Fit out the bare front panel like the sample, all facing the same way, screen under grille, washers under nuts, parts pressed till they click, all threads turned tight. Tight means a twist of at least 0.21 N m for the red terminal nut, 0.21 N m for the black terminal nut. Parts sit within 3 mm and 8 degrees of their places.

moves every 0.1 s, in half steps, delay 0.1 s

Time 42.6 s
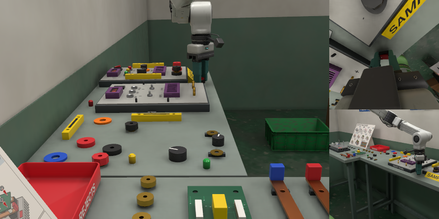C518 R521572561500600500572500570027e516488484

R383452452500542498500e462458447
R373474447500548498500e471466452
R368490445500550500500e479474462
R366498442500550502500e486480471
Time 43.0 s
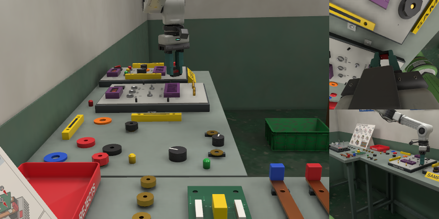C518 R494567549501600500591499541027e510480474

R366500444500548502500e491486483
R367498447500548500500e494488498
R377498449500546500500e497492510
R393498454500542502500e499492520
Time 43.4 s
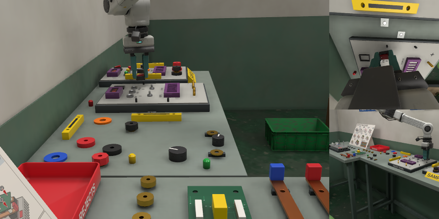C518 R467567538501600500600499508027e508478473

R428502469500530502500e502494522
R461504485500516502500
R486508497
R496510500
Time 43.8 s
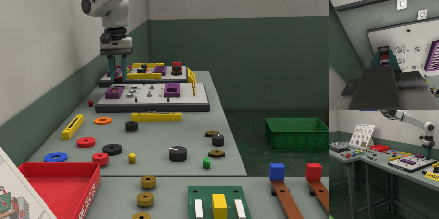C518 R459568535500600500600500498027e509477478

R500508500500502500500
hold
hold
hold
R500500500
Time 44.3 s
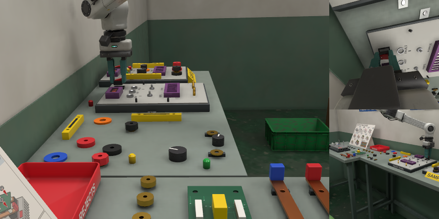C518 R459569535500600500600500497027e509478478

hold
R502506500
R502510500
R502512502
R500512500
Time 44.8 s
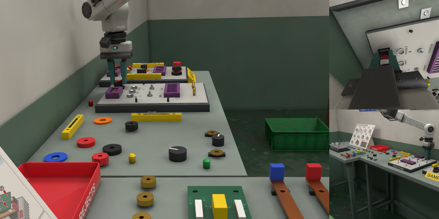C518 R459571535500600500600500497027e510479480

R502510500
R500510500
R500510500
R502514498
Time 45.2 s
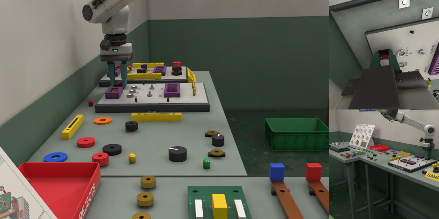C518 R459572535501600500600499497027e511479481

R502518498
R504524498
R504528496
R504532496
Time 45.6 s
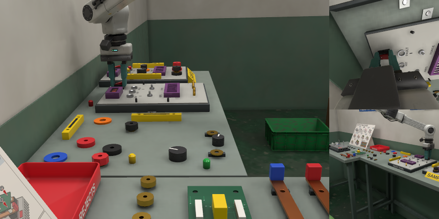C518 R459572535500600500600500497027e511479481

R506536496
R504538496
hold
hold
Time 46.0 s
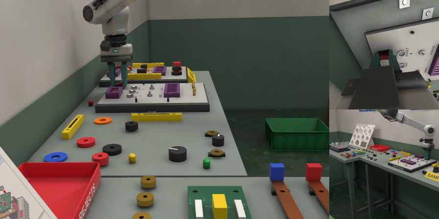C518 R459573535501600500600499497027e511480482

hold
R502518498500500500509
R500504498500500500510
R500500500500500500507
R500500500
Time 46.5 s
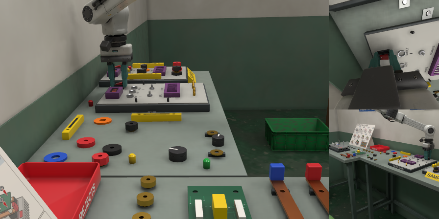C518 R459573535501600500600499497037e511480481

hold
R500498500
R500488500
R502476494500498500500
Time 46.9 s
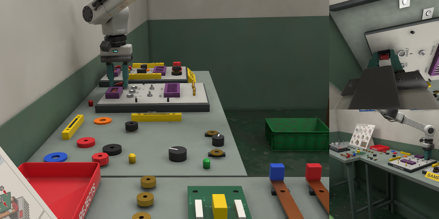C518 R459573535501600500600499497035e511480480

R512456471500492500500
R526454442500486500500e474476390
R539468408500480500500
R552484383500474498488
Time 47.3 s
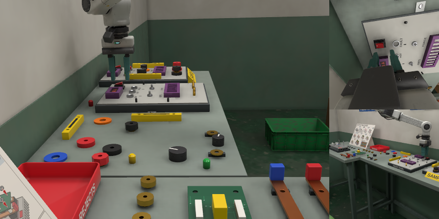C518 R464564523500600500600500506034e507476459

R557496372500470498500e521500349
R559500370500470498500e532498358
R559500370498470500500e544498365
R559502368498470500500e553500371
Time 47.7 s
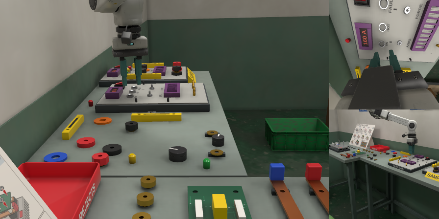C518 R476564496500600500596500528022e513476428

R559502368500470498500e563496376
R559500368500470498500
R559500368500470498500
R557500370498470498500
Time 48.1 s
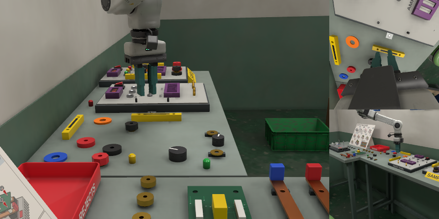C518 R489564469500600501588500548022e529475403

R557500370498470498500e593482406
R557500370500470500500e598478415
R557500370500470500500e606480423
R557502372500470500500e607478433
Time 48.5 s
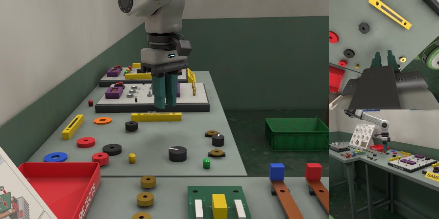C518 R501564441500600501575500566022e551471384

R557502372498472498500
R557504372498472498500
R552516381500472500500
R546530395500476500500
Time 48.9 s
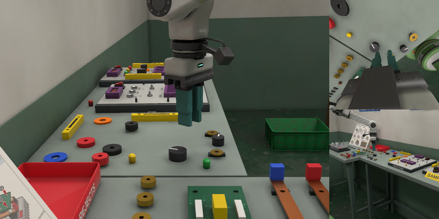C518 R514566411500600500557500582022e574467374

R533536430500484500500
R519534461500490500500e522508500
R507522484e502506502
R500510496
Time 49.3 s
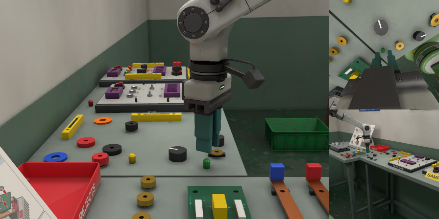C518 R518572404500600501552500586022e581469374

hold
hold
R500498500
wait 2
R496502500
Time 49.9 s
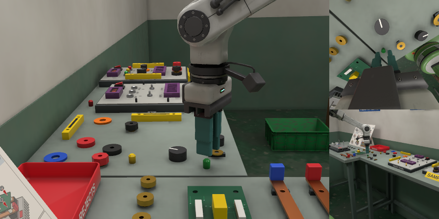C518 R518572404500600500552500585022e581469374

R494506502
R496514502
R500520500
R500524500
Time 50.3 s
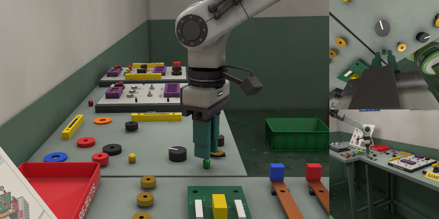C518 R517576404500600500552500585022e580471375

R500522500
R500516500
R500508500
hold
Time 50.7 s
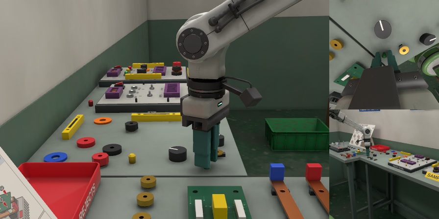C518 R517579404500600500552500585022e579474376

hold
R500500502498500500478
hold
hold
hold
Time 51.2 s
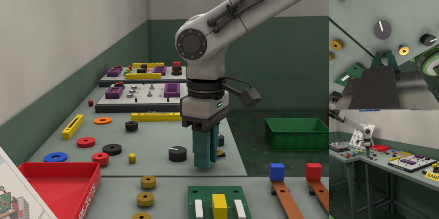C518 R517579404500600500552500585022e579474376

hold
hold
hold
hold
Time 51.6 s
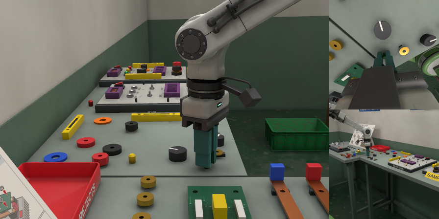C518 R517579404500600500552500585011e579474376

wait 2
R497488508
R490476523
R476456554
R462442586
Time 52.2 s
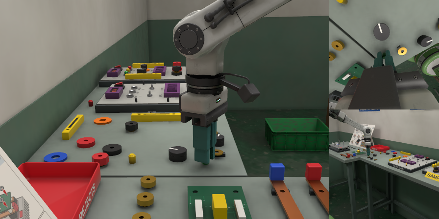C518 R514574410500600500552500585011e576472376

R454452607e422496519
R450474619e409512534
R447490623e404526547
R447496623e406532558
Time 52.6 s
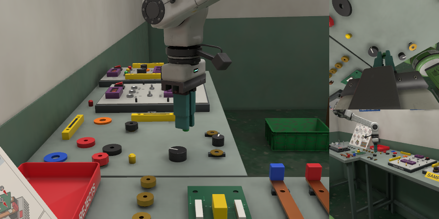C518 R505567431500600499552500585011e558474382

R445500622e407530566
R447500623e409528574
R447500623e412526582
R445498620e418522588
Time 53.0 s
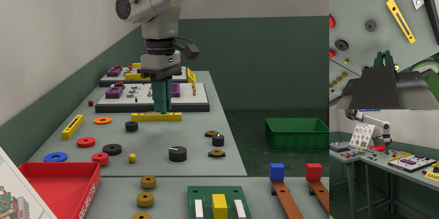C518 R493567457501600499552500585011e538480398

R447500621e421518597
R447500623e427514601
R447500623e432510608
R447498621e440504612
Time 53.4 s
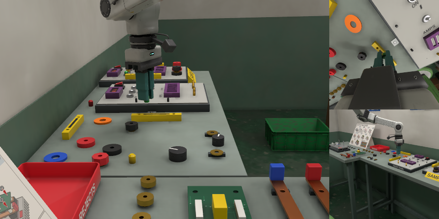C518 R482567483501600499552500585011e522483420

R452498613e450500609
R457500599
R469500566
R484502535
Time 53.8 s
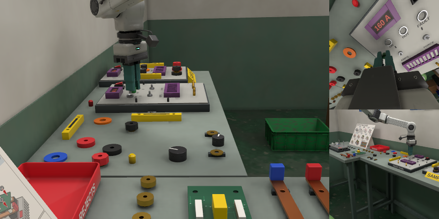C518 R472567506501600499552500585011e513483440

R491506511
R496510504
hold
R500504498
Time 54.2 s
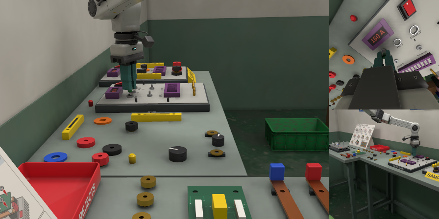C518 R470569508500600500552500585011e513484443

hold
hold
hold
R500504500500500498500
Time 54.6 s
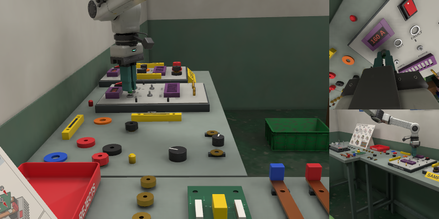C518 R470569508500600500552500585011e513484442

R500510500
R502512500
R502510500
R500510500
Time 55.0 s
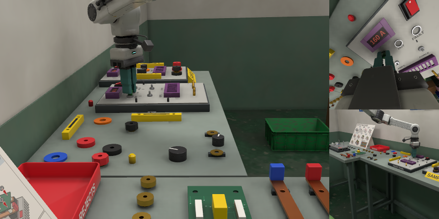C518 R470572508501600500552500585011e514485443

R500510500
R502510498
R502512498
R502516498
R504520498
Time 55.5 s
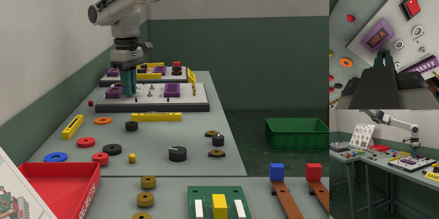C518 R470572508501600500552500586011e514486444

R504524498
R504526496
R506530496
R506534496
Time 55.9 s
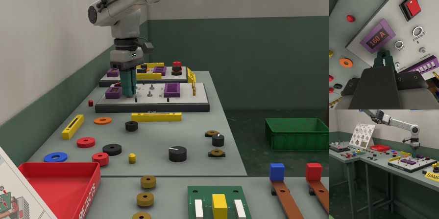C518 R470573508501600500552499585012e514486444

hold
R506532496
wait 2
R504516498498500500508
R502504500500500500510e496496500
R502500500500500498507
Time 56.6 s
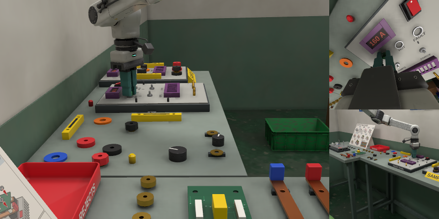C518 R470573508500600500552500585012e514486444

hold
R500500498500500500500
R498498498
R500492500
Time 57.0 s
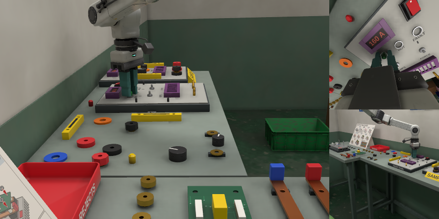C518 R470573508501600500552499585019e514486444

R500482500
R503470490500498500500
R504466476500496500503
R506478442500490500500
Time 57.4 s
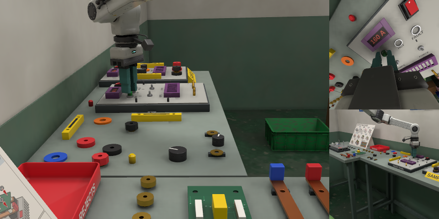C518 R471568507501600500551500586019e513483440

R510492409500486500500
R512498385500482500500e539498402
R513498375500482500500e545494401
R515500369500480500500e553494403
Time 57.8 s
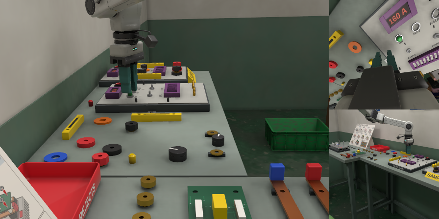C518 R473566486500600500542500591022e521483420

R517502369500480500500e558496410
R515500371498480500500e560494418
R515500371498480500500e561492426
R515500371500480498500e563490432
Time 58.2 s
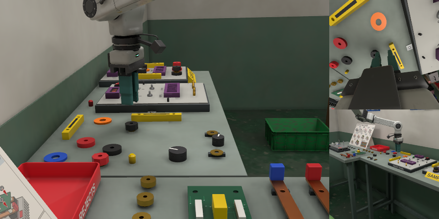C518 R476566459500600500528500596022e535482402

R515500369500480498500
R513500371500480500500
R513500373500480500500
R514508381498482500500e551492463
